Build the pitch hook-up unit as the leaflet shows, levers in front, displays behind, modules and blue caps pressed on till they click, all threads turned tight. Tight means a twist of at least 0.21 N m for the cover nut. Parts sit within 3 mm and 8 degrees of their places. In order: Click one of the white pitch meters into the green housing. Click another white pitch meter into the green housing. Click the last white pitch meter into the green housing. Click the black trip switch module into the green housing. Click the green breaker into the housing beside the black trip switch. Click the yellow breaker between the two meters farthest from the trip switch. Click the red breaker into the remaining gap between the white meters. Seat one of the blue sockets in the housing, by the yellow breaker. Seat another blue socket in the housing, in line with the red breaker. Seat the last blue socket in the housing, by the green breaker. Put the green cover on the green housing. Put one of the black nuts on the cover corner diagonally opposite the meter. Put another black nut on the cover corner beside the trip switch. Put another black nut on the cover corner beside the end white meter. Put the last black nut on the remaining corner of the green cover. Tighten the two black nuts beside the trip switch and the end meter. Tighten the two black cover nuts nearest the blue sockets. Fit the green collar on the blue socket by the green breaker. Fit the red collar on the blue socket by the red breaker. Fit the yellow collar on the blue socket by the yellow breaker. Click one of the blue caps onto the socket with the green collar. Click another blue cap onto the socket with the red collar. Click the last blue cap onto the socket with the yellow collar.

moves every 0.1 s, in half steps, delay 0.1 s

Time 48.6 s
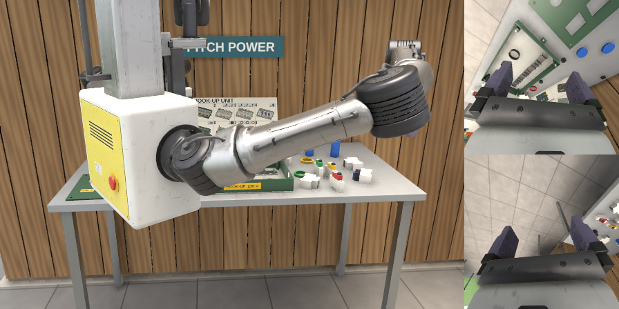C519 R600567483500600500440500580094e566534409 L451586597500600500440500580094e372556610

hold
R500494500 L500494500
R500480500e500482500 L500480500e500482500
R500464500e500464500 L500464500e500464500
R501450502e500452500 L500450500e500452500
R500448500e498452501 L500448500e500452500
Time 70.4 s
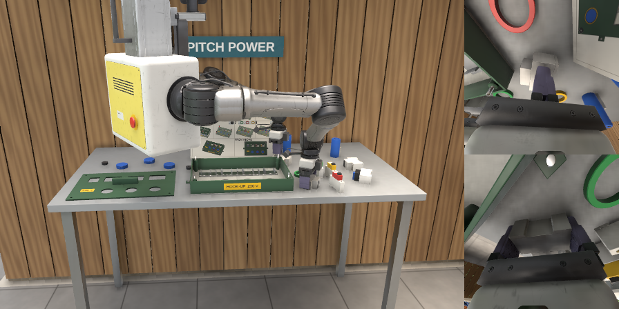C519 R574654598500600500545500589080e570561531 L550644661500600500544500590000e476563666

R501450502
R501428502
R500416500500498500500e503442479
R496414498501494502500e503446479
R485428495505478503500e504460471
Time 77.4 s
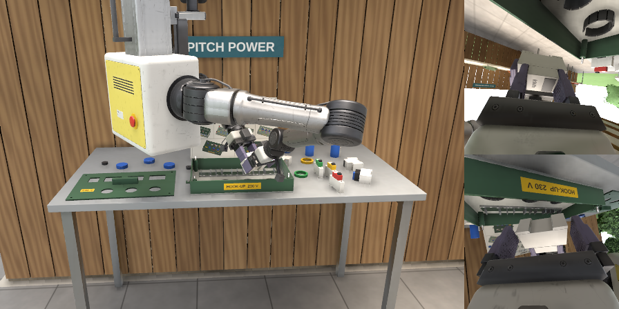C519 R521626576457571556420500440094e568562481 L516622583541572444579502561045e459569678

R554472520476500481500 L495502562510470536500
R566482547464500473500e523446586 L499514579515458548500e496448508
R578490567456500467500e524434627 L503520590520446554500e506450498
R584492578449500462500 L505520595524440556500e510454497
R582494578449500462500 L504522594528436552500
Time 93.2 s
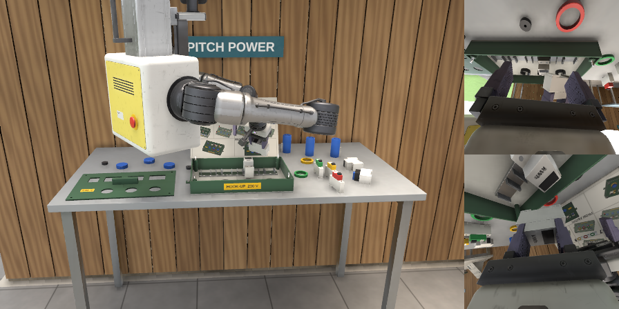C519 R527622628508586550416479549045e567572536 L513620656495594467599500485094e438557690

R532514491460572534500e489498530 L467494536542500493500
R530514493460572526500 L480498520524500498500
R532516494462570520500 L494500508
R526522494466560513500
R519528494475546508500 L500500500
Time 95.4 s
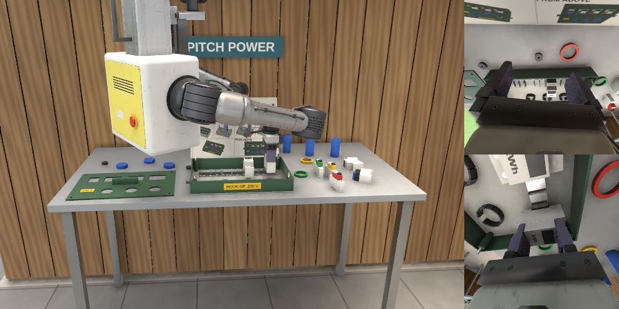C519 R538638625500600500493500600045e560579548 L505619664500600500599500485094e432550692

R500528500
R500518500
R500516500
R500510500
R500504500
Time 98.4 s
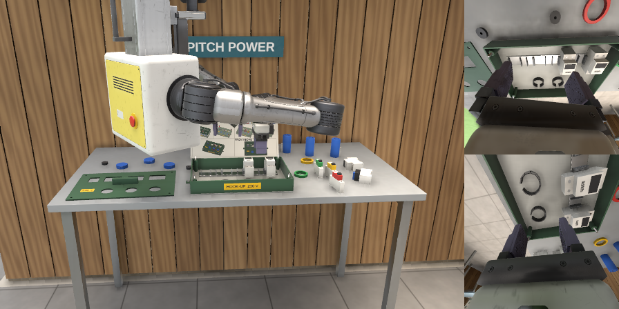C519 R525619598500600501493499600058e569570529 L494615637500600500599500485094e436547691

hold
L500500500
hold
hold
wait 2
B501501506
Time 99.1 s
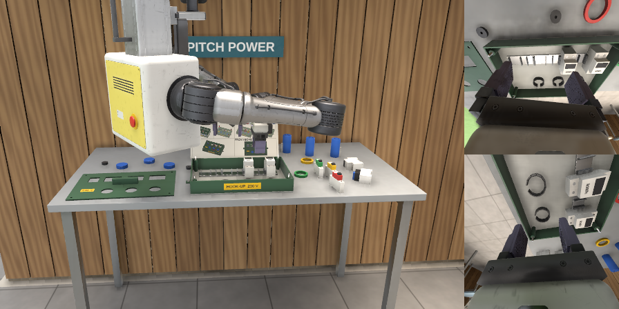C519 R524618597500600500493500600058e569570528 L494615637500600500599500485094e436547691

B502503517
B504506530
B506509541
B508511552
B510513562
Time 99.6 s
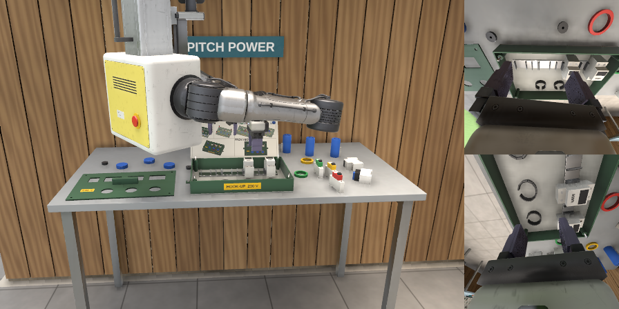C519 R520618606500600500485500599058e570570541 L487615643500600500600500493094e425547693

B512514570
B514515575
B515515579
B516515581
B517514582
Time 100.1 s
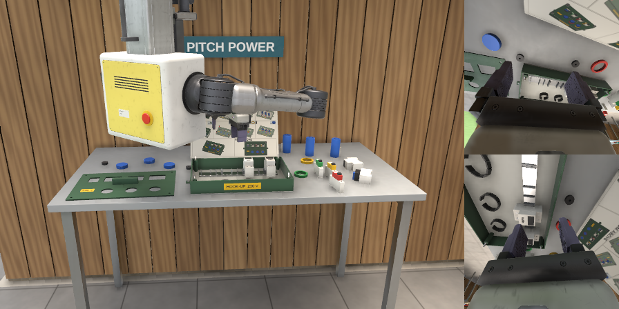C519 R503618635499600500461500592058e568570585 L462615663500600500598500518094e390547696

B518512580
B517510575
B516509569
B515507562
B513505552
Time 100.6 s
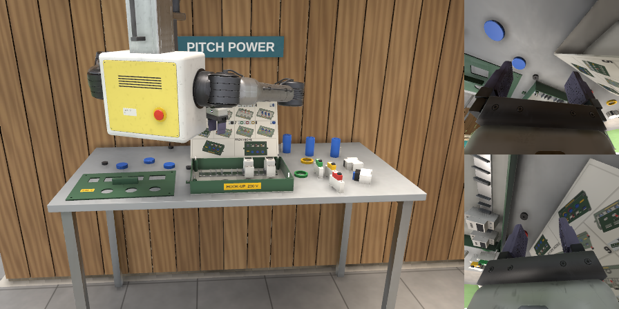C519 R479618662500600500437500578058e555570631 L432615678500600500590500544094e353547689

B510504542
B507503530
B504501518
hold
hold
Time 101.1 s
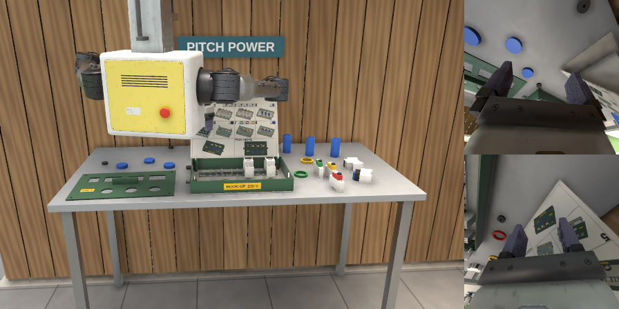C519 R466618672499600500427500568058e545570652 L416615681500600500583500556094e338547682

hold
hold
hold
hold
hold
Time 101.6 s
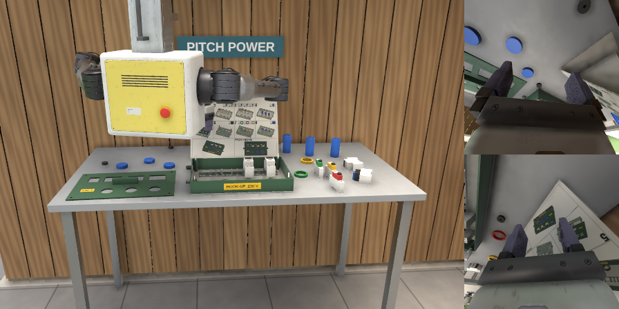C519 R466618672499600500427500568058e545570652 L417615681500600500583500556094e338547682

hold
R514502498500494500500
R535504494500486500536
R568508490500474500500
R595512485500462500500
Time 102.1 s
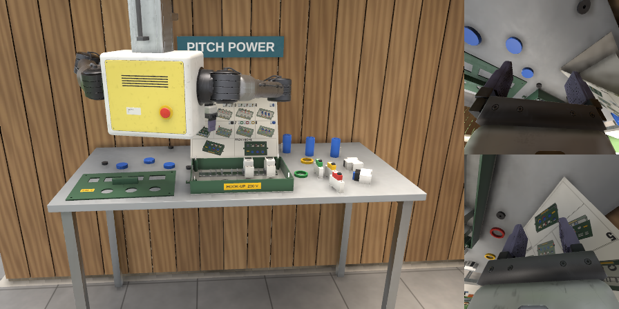C519 R470619672499600500423500563058e548569651 L417615681500600500583500556094e338547682

R616516483500454500500
R625518480500448500500
R629518479500446500500e585478396
R631518481500446500500
R631516481500446500500
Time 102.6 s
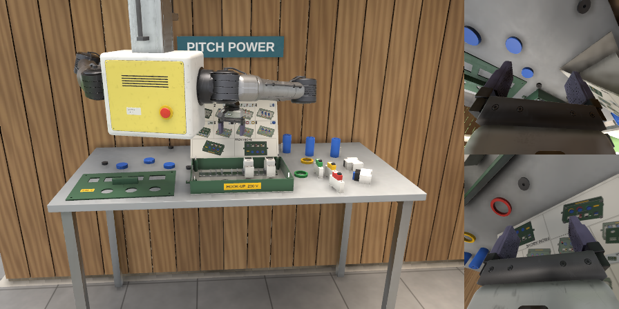C519 R501623667499600500403499525093e570567629 L417615681500600500583500556094e338547682

R631516481500446497500
R631516481500446497500
R631518481500446500500
R629518479500446500500
R629518479500446500500
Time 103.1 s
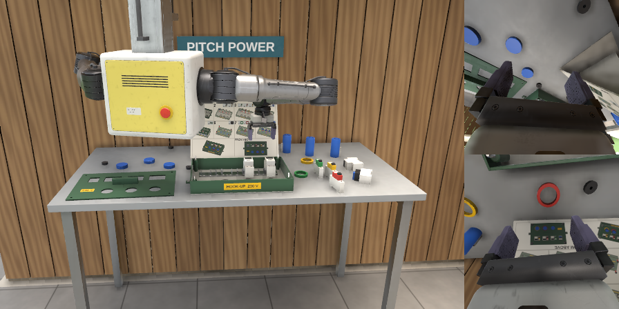C519 R539628661499600500404499472094e584563596 L417615681500600500583500556094e338547682

R628516481502446499500
R631516481502446499500
R631516481500446497500
R631518481499446498500
R629516482500446500500
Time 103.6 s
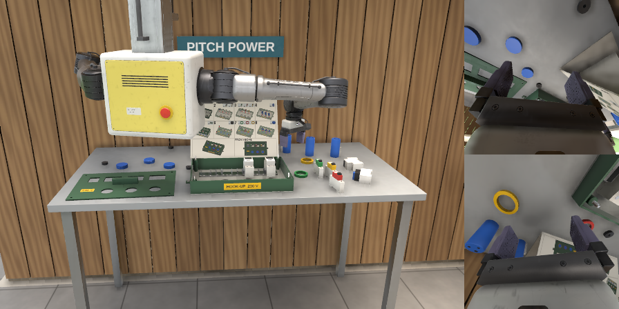C519 R572632656500600500427499431094e587560580 L417615681500600500583500556094e338547682

R629516482500444500500
R631516481502444499500
R631518481502446499500e502498499
R629518482502446499500e500500513
R629516485502446499500e499504524
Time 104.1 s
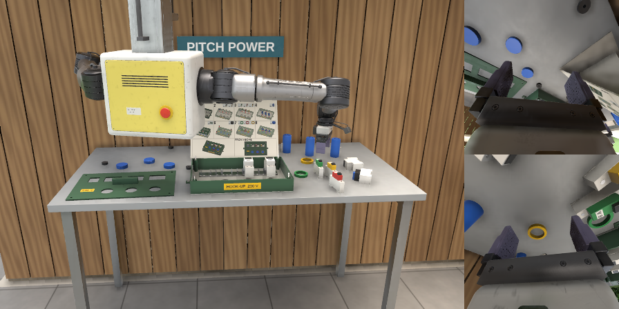C519 R603636651499600500463500407094e587560577 L417615681500600500583500556094e338547682

R625518483500448497500
R618518484500450497500
R595520488500458500500
R567522493500470500500
R536520499500484497500
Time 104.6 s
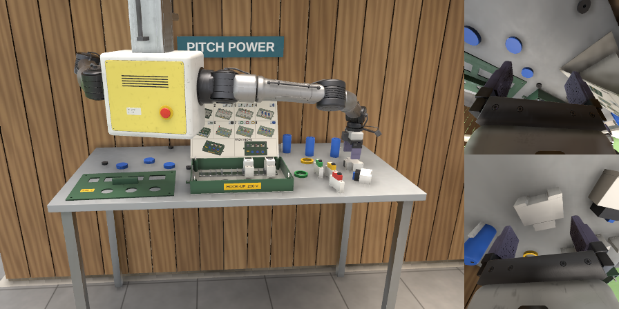C519 R632641647499600500504500400094e586563586 L417615681500600500583500556094e338547682

R514514501500494497500
hold
R498502501500500500500
hold
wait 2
R500506503
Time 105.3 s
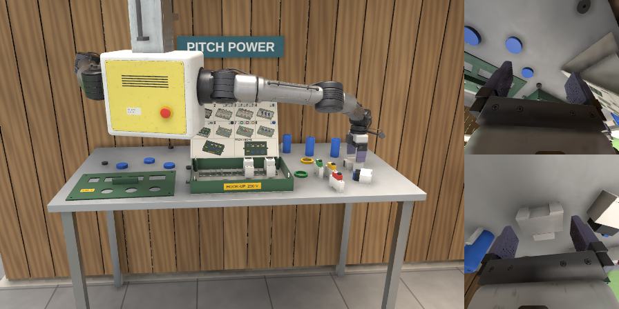C519 R635643647500600500509500400094e585566589 L417615681500600500583500556094e338547682

R500512503
R500524503
R501534502500502500500
R501538502
R498536501
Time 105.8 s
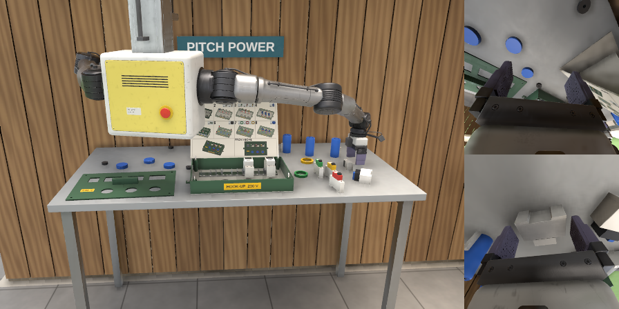C519 R635648647500600500509500400094e584568592 L417615681500600500583500556094e338547682

R500528500
R500518500
hold
hold
R502500499500500500460
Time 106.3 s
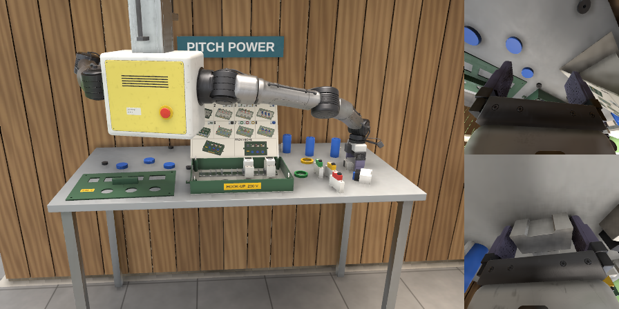C519 R635654647500600500508500400094e583572595 L417615681500600500583500556094e338547682

R500500500500500500460
R500500500500500500460
hold
hold
R500500500500500500460
R500500500500500500490
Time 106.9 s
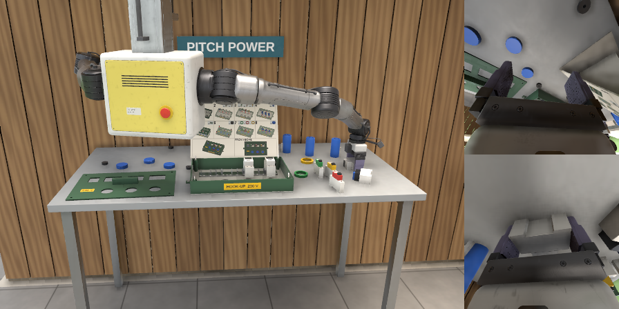C519 R635654647500600500508500400080e583572595 L417615681500600500583500556094e338547682

R500500500500500500490
R500500500500500500490
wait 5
R500490500
R500474500
R500448500
R500430500
R503434500
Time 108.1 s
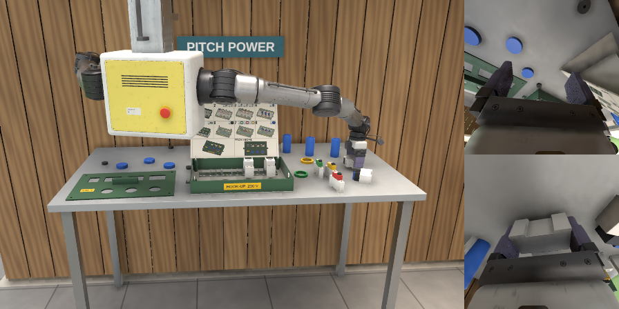C519 R635649647500600500508500400080e584569592 L416615681500600500583500556094e338547682

R501454502e505474490
R498478501e503486497
hold
hold
R502498499
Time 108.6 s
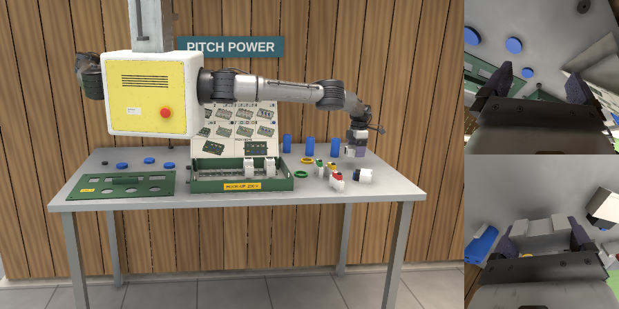C519 R635639647500600500508500400080e585564589 L417615681500600500583500556094e338547682

hold
hold
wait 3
B496499500
B486497500
B471493500
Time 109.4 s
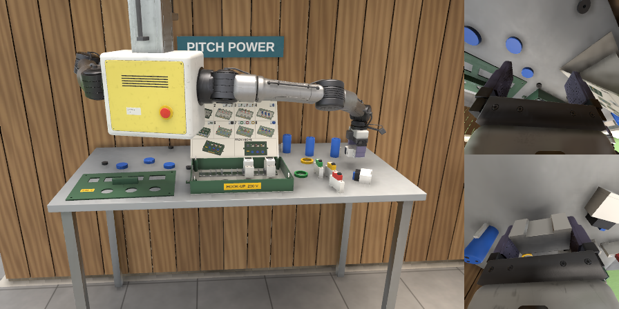C519 R635639647500600500508500400080e586564588 L417615681500600500583500556094e338547681

B457489500
R504500489 B446486500
B441485500
B442485500
B448486500
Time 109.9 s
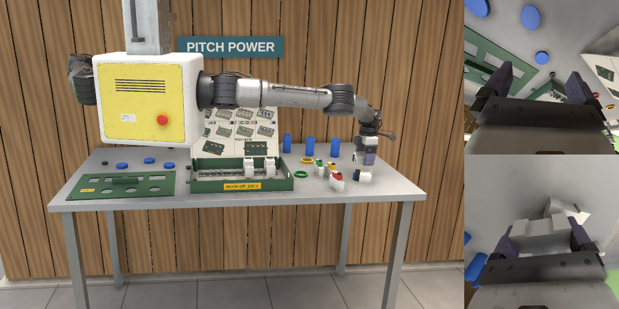C519 R637639621500600500508500400080e587564566 L418615655500600500583500556094e339547659

B459489500
B473493500
B489497500
hold
hold
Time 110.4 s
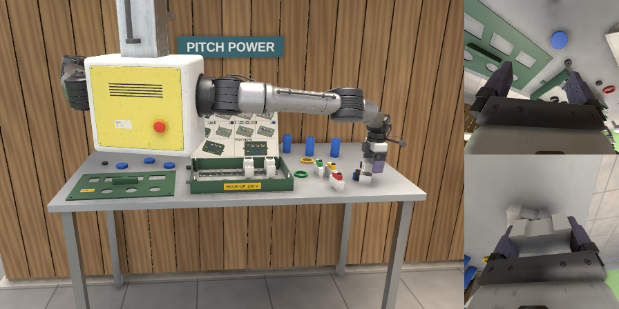C519 R638639605500600500508500400080e589564546 L420615639500600500583500556094e341547640

hold
hold
hold
hold
hold
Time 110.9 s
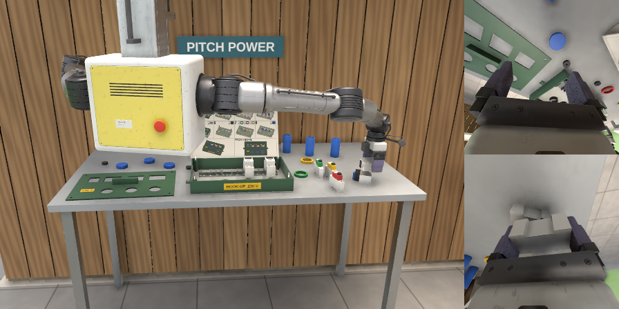C519 R638639605500600500508500400080e589564547 L420615640500600500583500556094e341547640

R500488500
R497476500
R480462501500502503500
R457458502501502507500
R422466504502504512500
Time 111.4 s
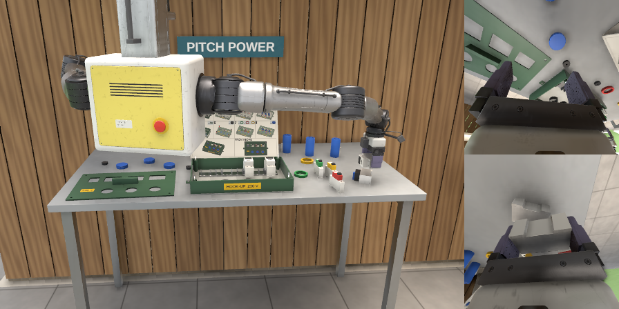C519 R635633606499600500507500400080e589562544 L420615640500600500583500556094e341547640

R390480504503506516500
R369490506502506521500
R362494507504506523500
R360496506502506524500
R359496504501506523500
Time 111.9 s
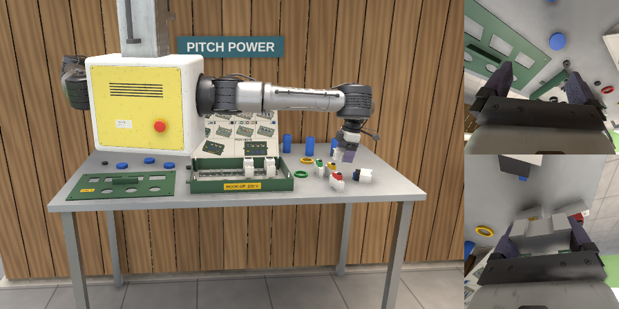C519 R606629607484599503502504400080e590559532 L420615640500600500583500556094e341547640

R358496505501506523500
R358498505501508523500
R359496507502508524500
R359496507501506523500
R359496507501506523500
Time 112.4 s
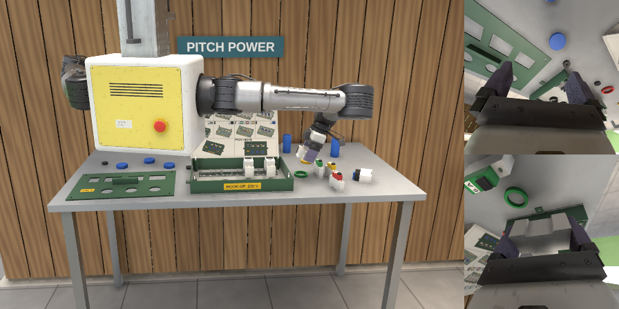C519 R570628608466594506495505400080e590558528 L420615640500600500583500556094e341547640

R357496508501506523500 L503500500
R359496507501506523500e503508531 L515500493499492493500
R359496507501506523500e499510543 L535498483497484484466
R359494507501506523500e499510551 L567496467490468469500
R358496505499506524500 L596496453485456458500
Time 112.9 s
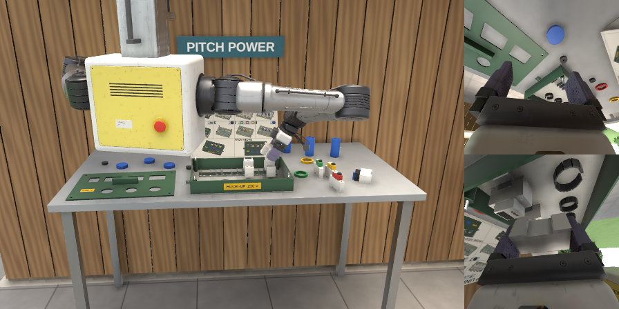C519 R534627610450586509489504401080e590560535 L425615637508600499578495562094e342548640

R359494507499506524500 L618494442477446448500
R360496506498506523500 L630492434471442444500
R366498506500506521500 L633492434462444443500
R376506505501504520500e479532583 L627494439460450447500e552592506
R403522503500504516500 L613506448464462457500e557592502
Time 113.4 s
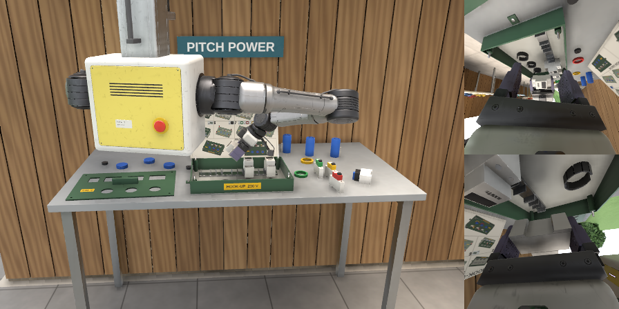C519 R499627611435575512484501401080e587566552 L456613622553584490535489593062e350563644

R434534503499502511500 L597520460473474468500e560588496
R469538500 L573532475484484482500
R489532499 L551534486
R500518500 L529526494
L516516497
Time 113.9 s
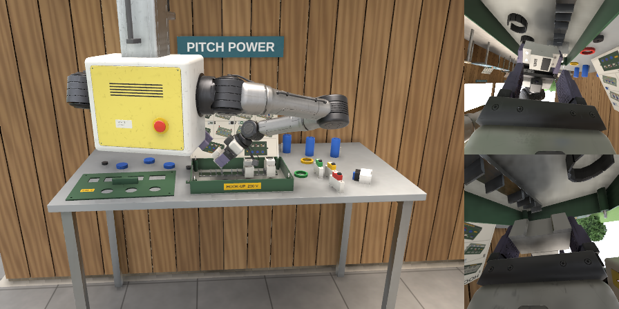C519 R487635612431571512482500402080e583573564 L475619614569571488518500598060e364582643

L506506500
hold
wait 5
R498500501
hold
R498500501
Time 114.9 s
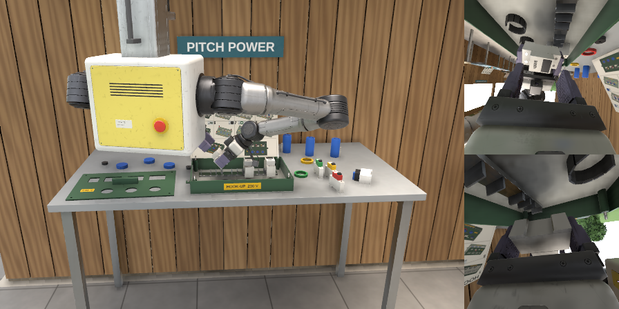C519 R487635612431571512482500402080e583574564 L477620614569571488518500598060e366584643

hold
hold
L503504497
L506506498
L512512495497500500500
L517518496
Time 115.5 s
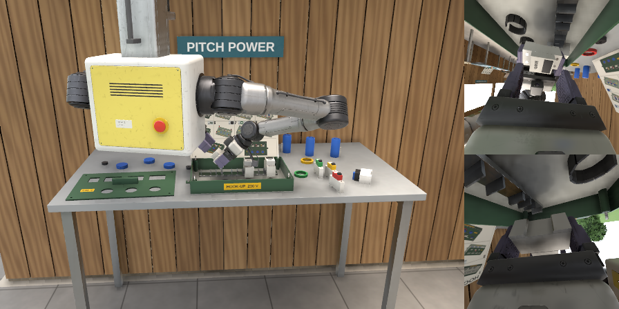C519 R487635612431571512482500402080e583574564 L477621614569571488518499598060e367585643

L522522495
L523524493
L523524493
L522522495
L516516497
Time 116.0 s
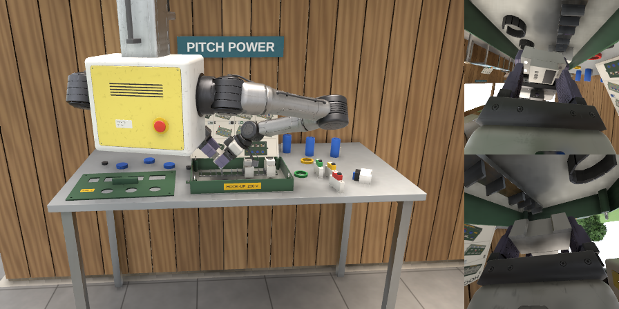C519 R487635612431571512482500402080e583574564 L482627612569571487518501598060e372589642

L510510499
hold
hold
L500500500500500500460
L500500500500500500460
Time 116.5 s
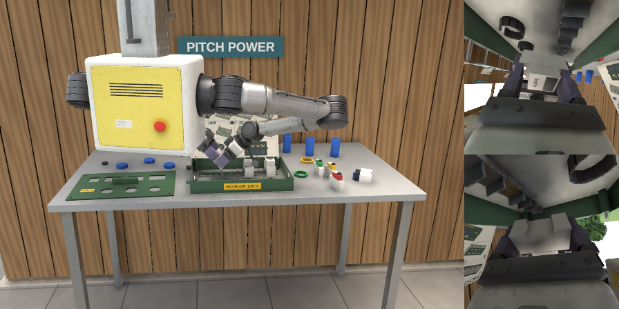C519 R487635612431571512482500402080e583574564 L485629612569571487518501598060e374591641

L500500500500500500460
L502500499500500500460
L502500499500500500460
L502500499500500500490
L502500499500500500490
L502500499500500500490
hold
